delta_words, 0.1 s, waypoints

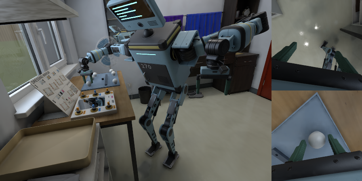R -506 421 1316, -1 100 2, -98 -1 20, 63. L 342 302 628, 1 100 0, -94 1 33, 110. Base. Camera 474, -3 39 92, 100 9 0

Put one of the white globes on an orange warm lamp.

R down 15 tipaway 0 L right 0 tipaway 0 B500500500
